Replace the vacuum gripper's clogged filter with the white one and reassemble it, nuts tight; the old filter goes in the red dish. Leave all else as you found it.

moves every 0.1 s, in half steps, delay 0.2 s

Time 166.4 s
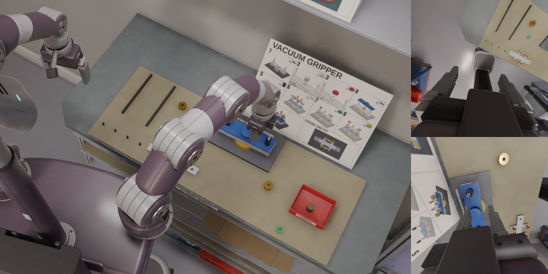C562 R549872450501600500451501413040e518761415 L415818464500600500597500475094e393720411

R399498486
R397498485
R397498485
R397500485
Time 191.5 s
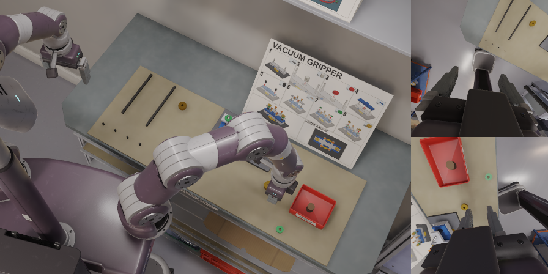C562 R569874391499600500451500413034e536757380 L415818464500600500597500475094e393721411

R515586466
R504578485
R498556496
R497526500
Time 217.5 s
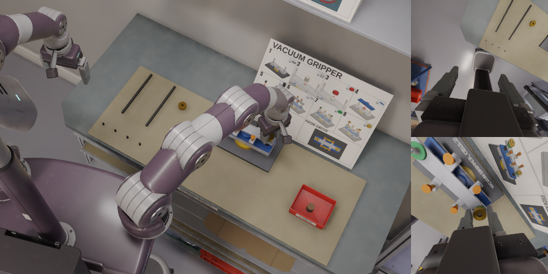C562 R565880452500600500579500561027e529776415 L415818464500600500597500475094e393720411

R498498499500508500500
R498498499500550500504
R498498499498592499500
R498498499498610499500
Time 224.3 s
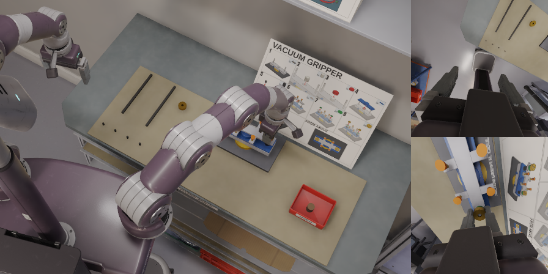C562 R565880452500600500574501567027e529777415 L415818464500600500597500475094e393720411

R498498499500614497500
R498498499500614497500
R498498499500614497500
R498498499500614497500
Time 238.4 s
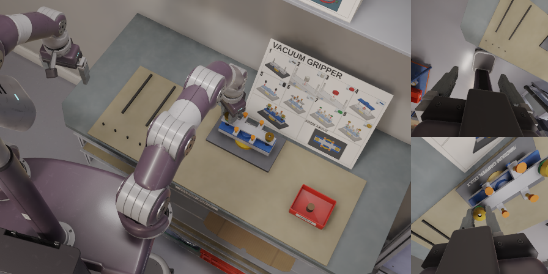C562 R532880470500600500525500403028e510773427 L415818464500600500597500475094e393720411

R500500497500616500500
R500500497500616500500
R500500497498616499500
R500500497498616499500
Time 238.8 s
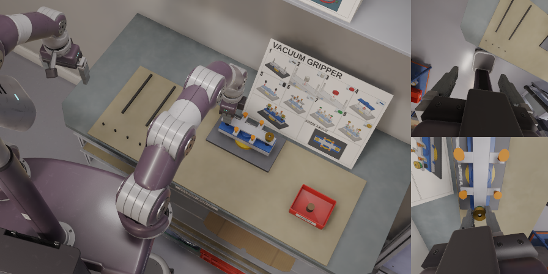C562 R532880470500600500440500420028e510773427 L415818464500600500597500475094e393720411

R500500497501616498500
R500500497501616498500
R500500497500608500500
R500500497500566500500
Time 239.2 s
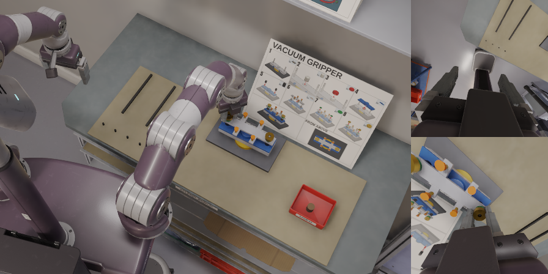C562 R532880470500600500401500486028e510773427 L415818464500600500597500475094e393720411

R500500497500522500500
hold
hold
R500498497
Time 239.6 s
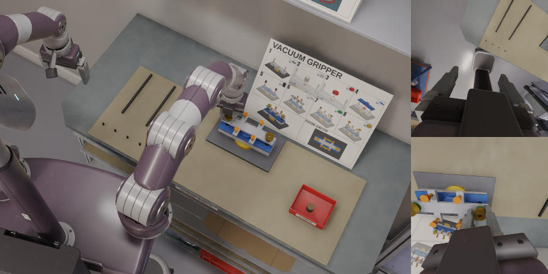C562 R532880470500600500404500527028e510773427 L415818464500600500597500475094e393720411

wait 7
R500498497500500500510
R500498497500500500508
hold
hold
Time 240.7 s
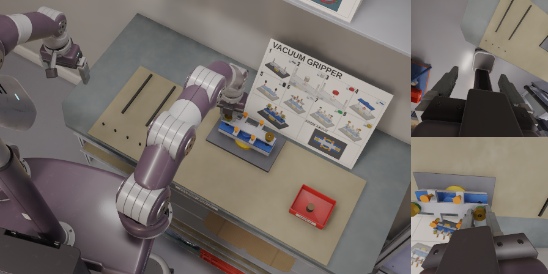C562 R532880470500600500404500527037e510773427 L415818464500600500597500475094e393720411

R498498499500490500500
R497498500500450500500
R497500500500410500500
R497500498500396500500
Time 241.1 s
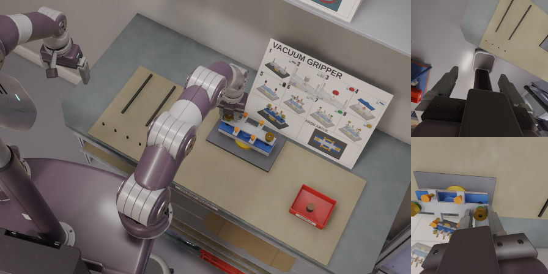C562 R532880470500600500401500510036e510773427 L415818464500600500597500475094e393720411

R497498498500394500500
R498496499500394500500
R500498497500394500500
R500498497500394500500
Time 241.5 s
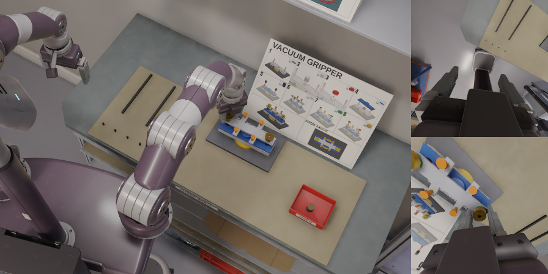C562 R532880471500600500424500435036e510773428 L415818464500600500597500475094e393720411

R498498499500394500500
R498496499499394502500
R498496499499394502500
R498498499502394501500
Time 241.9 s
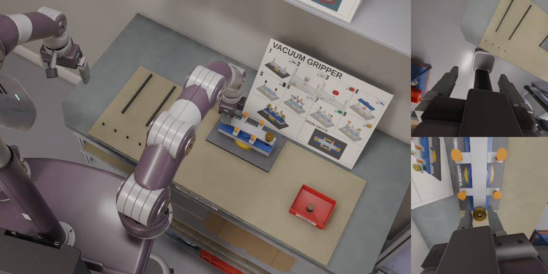C562 R532880470500600500497500400036e510773428 L415818464500600500597500475094e393720411

R498498499502394501500
R500496497500394500500
R500498497500394500500
R498498499500394500500
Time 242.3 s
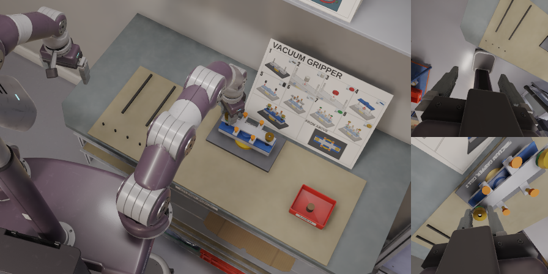C562 R532880471500600501564501423036e510773427 L415818464500600500597500475094e393720411

R498498499500394500500
R498496499500394500500
R498496499500394500500
R498498499500392500500
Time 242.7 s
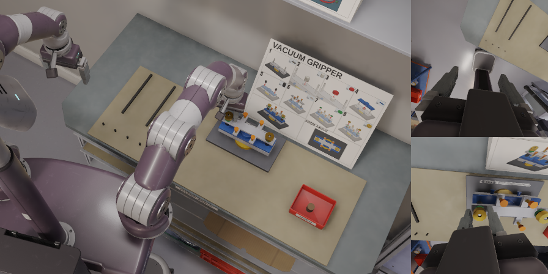C562 R532880470499600500600501504036e510773427 L415818464500600500597500475094e393720411

R497498498498392499500
R497498498500394500500
R498498499500406500484
R500498497500444500500
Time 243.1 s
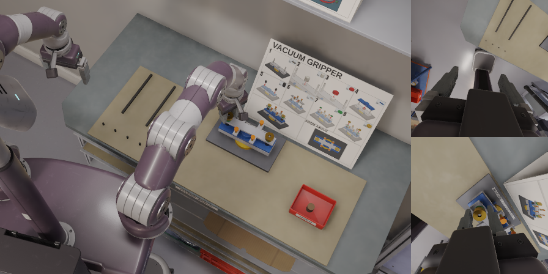C562 R532880471500600500571500570036e510773427 L415818464500600500597500475094e393720411

hold
hold
R500496497500512500500
R498496499500550500500
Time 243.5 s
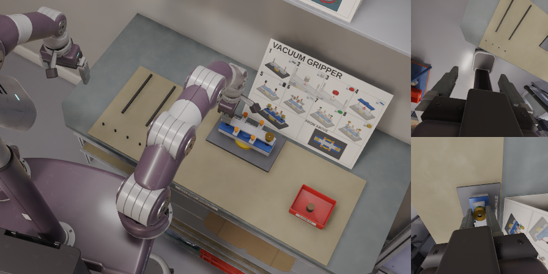C562 R532880471500600500543500590029e510773427 L415818464500600500597500475094e393720411

R498496499500588500500
R498498499501604498500
R500498497501606498500
R500498497500606500500
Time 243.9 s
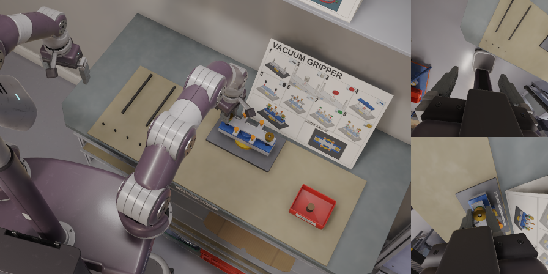C562 R532880471499600500579500561029e510773427 L415818464500600500597500475094e393720411

R500498497500606500500
R498498499500606500500
R497498498500606500500
R497498498500606500500
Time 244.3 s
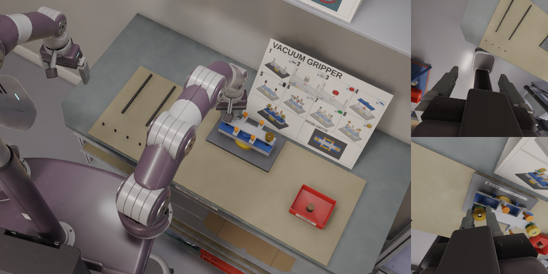C562 R532880471500600500596501473029e510773427 L415818464500600500597500475094e393720411

R497498498498606499500
R497498498498606499500
R497498498501606498500
R497498498501606498500
